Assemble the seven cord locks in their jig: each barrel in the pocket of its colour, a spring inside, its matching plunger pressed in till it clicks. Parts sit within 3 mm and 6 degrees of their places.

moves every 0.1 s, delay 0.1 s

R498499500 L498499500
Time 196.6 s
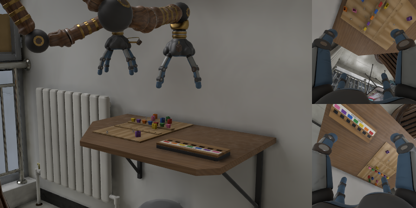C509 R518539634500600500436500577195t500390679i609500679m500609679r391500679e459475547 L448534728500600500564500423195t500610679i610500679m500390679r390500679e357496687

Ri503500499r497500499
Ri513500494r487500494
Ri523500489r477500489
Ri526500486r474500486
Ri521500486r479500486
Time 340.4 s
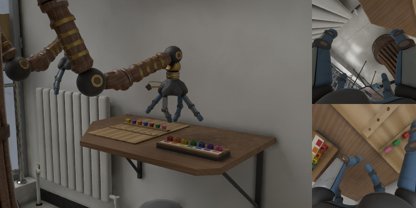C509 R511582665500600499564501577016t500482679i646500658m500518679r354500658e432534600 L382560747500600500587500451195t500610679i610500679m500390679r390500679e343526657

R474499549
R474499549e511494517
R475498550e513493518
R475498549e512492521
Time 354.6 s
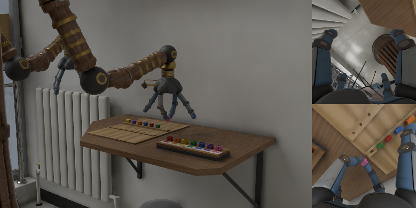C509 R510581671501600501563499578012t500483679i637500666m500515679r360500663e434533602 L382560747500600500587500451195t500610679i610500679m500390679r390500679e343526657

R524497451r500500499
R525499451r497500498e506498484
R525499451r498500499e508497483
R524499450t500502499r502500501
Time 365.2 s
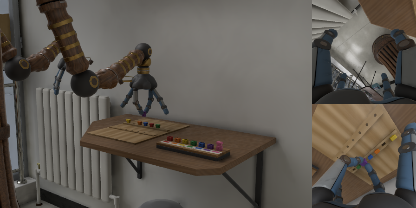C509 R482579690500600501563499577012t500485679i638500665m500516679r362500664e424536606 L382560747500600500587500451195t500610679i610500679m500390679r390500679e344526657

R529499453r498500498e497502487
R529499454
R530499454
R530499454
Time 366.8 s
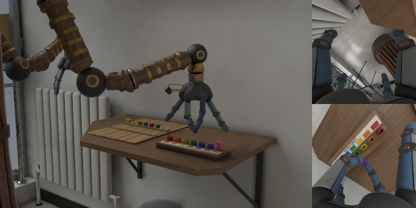C509 R535580606499600501562500578012t500485679i638500665m500516679r364500666e437531581 L382560747500600500587500451195t500610679i610500679m500390679r390500679e344526657

R521502466
R516504474
R508507486
R502506495
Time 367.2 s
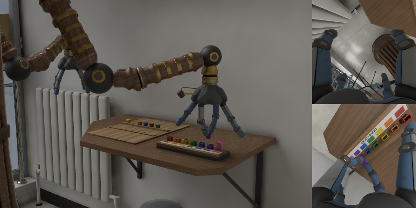C509 R544582592499600501562500578012t500485679i638500665m500516679r364500666e442528577 L382560747500600500587500451195t500610679i610500679m500390679r390500679e344526657

R499504499
hold
hold
hold
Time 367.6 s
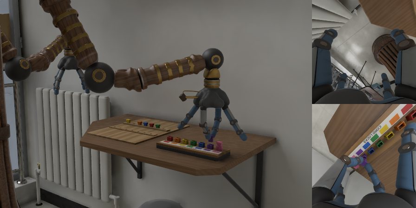C509 R545583591500600500562500578012t500485679i638500665m500516679r364500666e442528577 L382560747500600500587500451195t500610679i610500679m500390679r390500679e344526657

R498501500500501500500
R498504500500502500500
R499504500
R499503499
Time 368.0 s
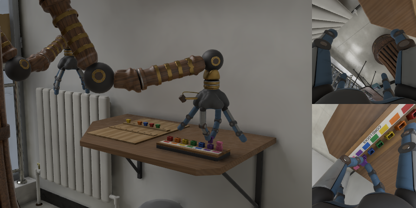C509 R544585592500600500564500577012t500485679i638500665m500516679r364500666e442528577 L382560747500600500587500451195t500610679i610500679m500390679r390500679e344526657

R499503499
R499503499
R499501500
R499500500
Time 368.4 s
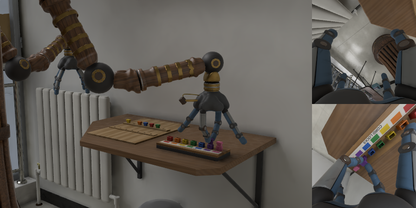C509 R545587591500600500564500577012t500485679i638500665m500516679r364500666e442528577 L382560747500600500587500451195t500610679i610500679m500390679r390500679e344526657

hold
hold
hold
R498501499t500501499i502500499m500499499r498500498
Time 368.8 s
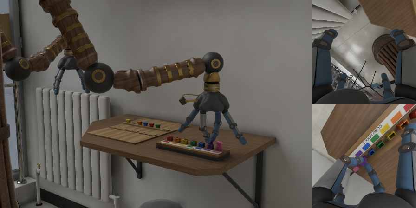C509 R545587592500600500564500577012t500485679i638500665m500516679r364500666e442528577 L382560747500600500587500451195t500610679i610500679m500390679r390500679e344526657

R498503499t500501500i501500500m500499500r499500500
Rt500499500m500501500
Rt500498500m500502500r498500499
Rt500497500i499500501m500503500r500500501
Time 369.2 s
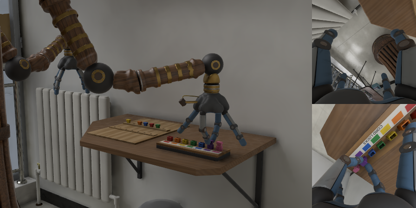C509 R545588591500600500564500577014t500484679i638500664m500517679r364500666e442528578 L382560747500600500587500451195t500610679i610500679m500390679r390500679e344526657

Rt500497500m500503500r501500501
Rt500496500i504500497m500503500r496500497
R499497500i506500495r492500494
R498491501i506500495r493500494
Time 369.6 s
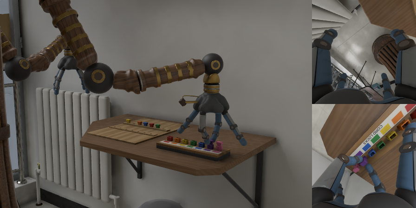C509 R545588591500600500564500577022t500479679i640500663m500521679r361500664e442528578 L382560747500600500587500451195t500610679i610500679m500390679r390500679e344526657

R495486506i505500495r494500495
R487484519r496500496
R479485532i503500497e491506508
R473490542e487508512
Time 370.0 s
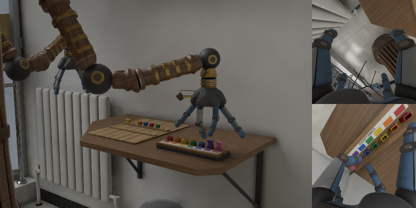C509 R540582599500600500564500577023t500479679i641500662m500521679r355500659e439530580 L382560747500600500587500451195t500610679i610500679m500390679r390500679e344526657

R471496546i505500496r499500499e486508516
R470499548i505500496e486508517
R470499547e487507515
R471500547500500500500
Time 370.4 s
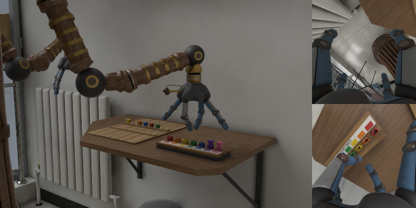C509 R529581618500600500564500577023t500479679i645500659m500521679r355500658e433533585 L382560747500600500587500451195t500610679i610500679m500390679r390500679e344526657

R470500547
R470499547
R470499547
R471499547
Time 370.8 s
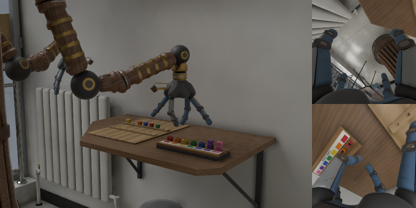C509 R517581639500600499564500577023t500479679i645500659m500521679r354500658e427536592 L382560747500600500587500451195t500610679i610500679m500390679r390500679e344526657

R470499547
R470499547
R470499547501499500500e503498510
R471499547
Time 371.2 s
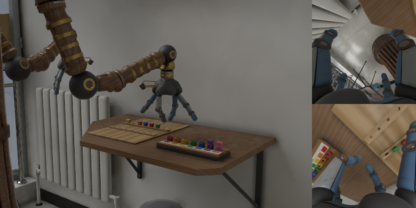C509 R505581660500600499564500577023t500479679i645500659m500521679r354500658e425537598 L382560747500600500587500451195t500610679i610500679m500390679r390500679e344526657

R471499547
R470499547
R470499547
R472500545
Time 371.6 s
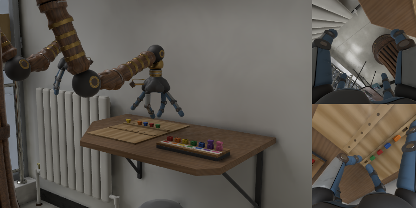C509 R492581684500600499563500577023t500479679i645500659m500521679r354500658e427535605 L382560747500600500587500451195t500610679i610500679m500390679r390500679e343526657

R475501540
R479505532
R485507523
R491508512
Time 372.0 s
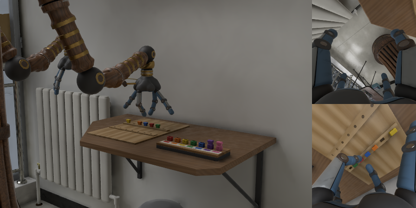C509 R483584699500600499563500577023t500479679i645500659m500521679r354500658e430534611 L382560747500600500587500451195t500610679i610500679m500390679r390500679e343526657

R496506503
R499504500
hold
R499499499
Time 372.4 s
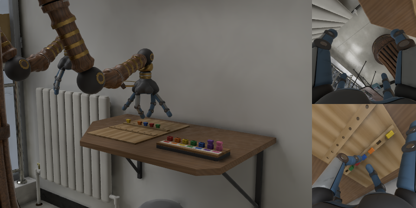C509 R483586700500600500563500577023t500479679i645500659m500521679r354500658e429534612 L382560747500600500587500451195t500610679i610500679m500390679r390500679e343526657

hold
hold
R498503499
R498508499e504499499
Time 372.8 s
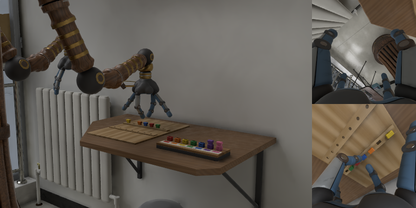C509 R483586700500600500563500577023t500479679i645500659m500521679r354500658e429534611 L382560747500600500587500451195t500610679i610500679m500390679r390500679e343526657

R498512499
R499513499
R499512499
R499509500t500503500m500498500
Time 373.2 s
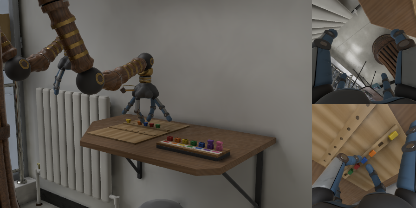C509 R482592699500600500563500577023t500479679i645500659m500521679r354500658e429534610 L382560747500600500587500451195t500610679i610500679m500390679r390500679e343526657

R499506500t500505500m500495500
R498503499t500505500
Rt500505500m500495500
Rt500505500m500495500
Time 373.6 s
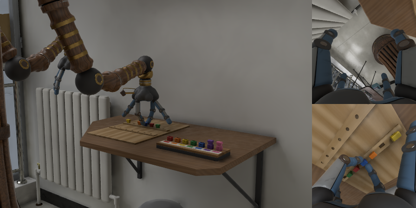C509 R482594699500600500563500577014t500484679i645500659m500517679r354500658e428534610 L382560747500600500587500451195t500610679i610500679m500390679r390500679e343526657

Rt500501499m500499499
Rt500501498i499500500m500496497r503500502
Ri498500502r505500504
Rt500503499m500495498r505500504
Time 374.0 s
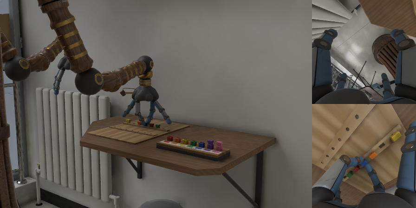C509 R482594699500600500563500577012t500484678i641500662m500516678r357500660e428535610 L382560747500600500587500451195t500610679i610500679m500390679r390500679e343526657

R499498500t500504499i500500499m500496499
R499492500r503500503
R500485498
R504474491i502500498r503500503
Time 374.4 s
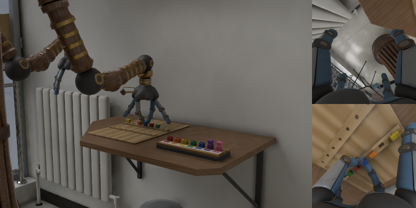C509 R482591699500600500563500577011t500485679i637500665m500516679r361500663e428534610 L382560747500600500587500451195t500610679i610500679m500390679r390500679e343526657

R508467483
R515471470
R521481460
R525491454r499500499
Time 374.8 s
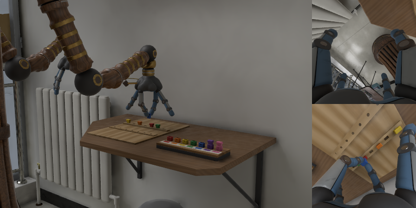C509 R489580687501600501563499577011t500485679i635500666m500516679r363500665e427535606 L382560747500600500587500451195t500610679i610500679m500390679r390500679e343526657

R525497452
R525500452e498502485
R525500452499501500500r501500501
R526499452
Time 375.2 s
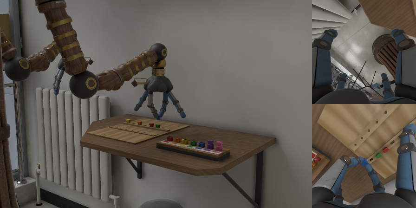C509 R499580669500600501563499577011t500485679i635500666m500516679r362500664e424537601 L382560747500600500587500451195t500610679i610500679m500390679r390500679e344526657

R525499452
R525499452r499500499
R525499453
R526499453500501499500
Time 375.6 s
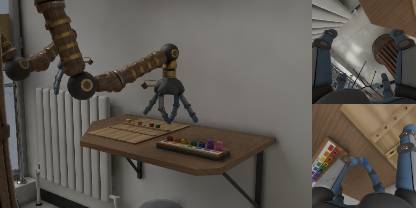C509 R510580648500600501564499577011t500485679i635500666m500516679r363500665e423537596 L382560747500600500587500451195t500610679i610500679m500390679r390500679e344526657

R526499452r501500500
R525498452499501500500e512495485
R525498453e515494484
R525499453e515494485
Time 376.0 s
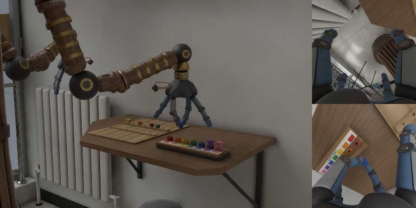C509 R521579627500600501565499576011t500485679i635500666m500516679r364500665e426536591 L382560747500600500587500451195t500610679i610500679m500390679r390500679e344526657

R525499453500501499500e515494485
R524499455
R522499458
R518502466
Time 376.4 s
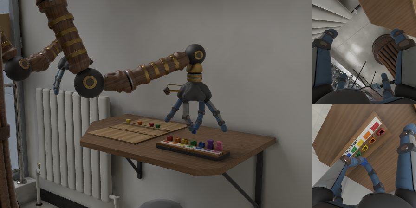C509 R533580605500600501565499576011t500485679i635500666m500516679r363500665e434533582 L382560747500600500587500451195t500610679i610500679m500390679r390500679e344526657

R514505474
R507507485
R501506494
R499503499
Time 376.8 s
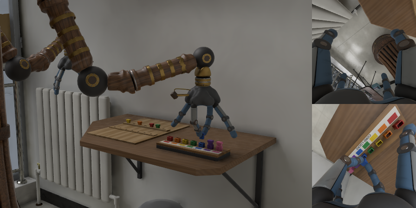C509 R537583597500600501565499576011t500485679i635500666m500516679r363500665e436531580 L383560747500600500587500451195t500610679i610500679m500390679r390500679e344526657

hold
hold
R498502500
R499504500500499500500
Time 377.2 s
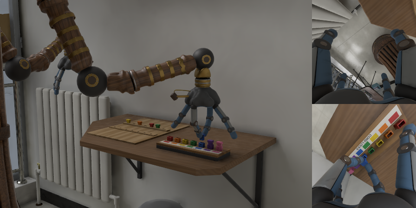C509 R537584597501600501565499576011t500485679i635500666m500516679r363500665e435532580 L382560747500600500587500451195t500610679i610500679m500390679r390500679e344526657

R499504500
R499503500
R498504500
R499503500
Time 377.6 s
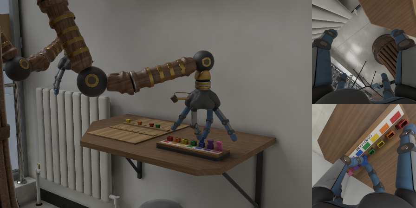C509 R537586597500600501565499576011t500485679i635500666m500516679r363500665e435532580 L382560747500600500587500451195t500610679i610500679m500390679r390500679e344526657

R499502500
hold
hold
Rt500502499m500494497
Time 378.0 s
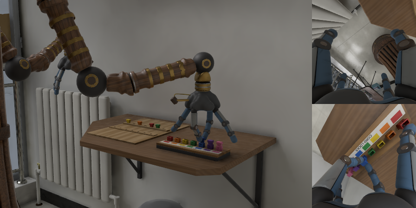C509 R538587597500600501565499576011t500485679i635500666m500516679r363500665e435532581 L382560747500600500587500451195t500610679i610500679m500390679r390500679e344526657

hold
hold
R498501499t500501500i503500498m500498499
R498503499i501500500m500501500
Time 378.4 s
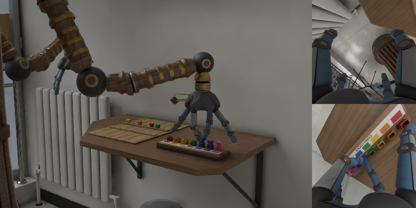C509 R537587597500600501565499576011t500485679i635500666m500516679r363500665e435532581 L382560747500600500587500451195t500610679i610500679m500390679r390500679e344526657

Rt500500499
Rt500499499m500502500
R499499500t500497500m500502500
Rt500497500m500503500
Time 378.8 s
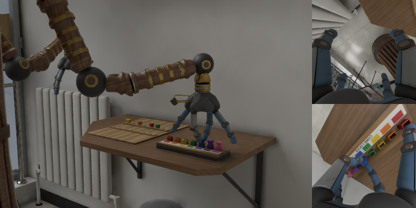C509 R537588597500600501565499576014t500483679i636500666m500518679r363500665e435532581 L382560747500600500587500451195t500610679i610500679m500390679r390500679e344526657

Rt500496500i504500497m500504500r496500497
Ri507500495r494500495
R498494500t500498500i508500494r493500495
R498487502i505500495r494500496
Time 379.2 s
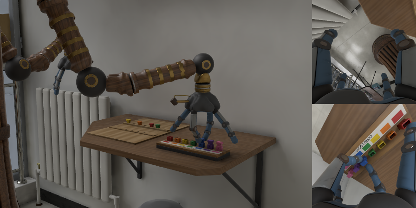C509 R537588597500600501565499576022t500479679i641500662m500521679r359500661e435532581 L382560747500600500587500451195t500610679i610500679m500390679r390500679e344526657

R492484514i503500497
R486483528i503500497r499500499
R479488540
R477494547r498500498e494504512
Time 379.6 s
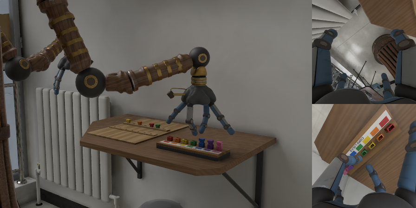C509 R532581608501600501565499576023t500479679i645500658m500522679r356500660e432533584 L382560747500600500587500451195t500610679i610500679m500390679r390500679e344526657

R475498550e494503512
R475499549
R476499549500499500500
R476500549
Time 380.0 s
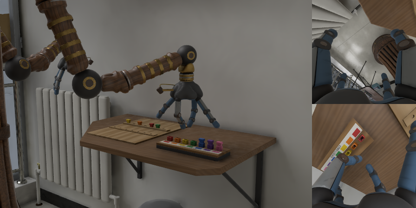C509 R524581628501600500565499576023t500479679i646500658m500522679r356500660e429535589 L382560747500600500587500451195t500610679i610500679m500390679r390500679e344526657

R475499549
R475499549
R476499549
R476499549
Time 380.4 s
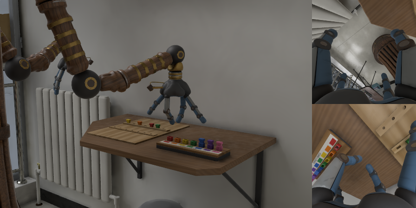C509 R514581650501600500564500577023t500479679i646500658m500522679r356500660e428536595 L382560747500600500587500451195t500610679i610500679m500390679r390500679e343526657

R476499549
R476499549e511496512
R476499547501499501500
R477500544
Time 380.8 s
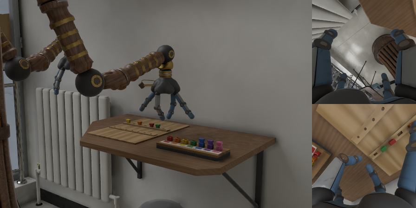C509 R504581672501600499564500577023t500479679i646500657m500522679r356500660e430535601 L382560747500600500587500451195t500610679i610500679m500390679r390500679e343526657

R481503537
R485506529
R491507517
R496507506
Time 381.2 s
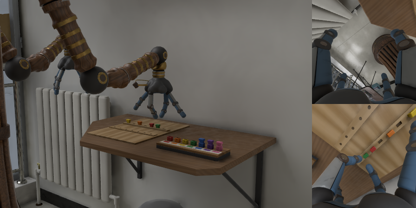C509 R498584687500600499564501577023t500479679i646500657m500522679r356500660e433533607 L382560747500600500587500451195t500610679i610500679m500390679r390500679e344526657

R498505500
R499502500
hold
hold
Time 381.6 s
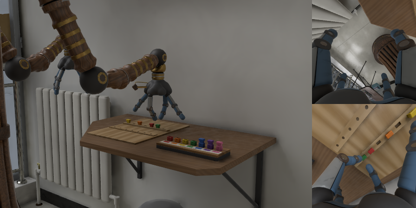C509 R497586688500600500564500577023t500479679i646500657m500522679r356500660e433533607 L382560747500600500587500451195t500610679i610500679m500390679r390500679e343526657

hold
R498503499
R498508499500499499500
R498511499
R499512499
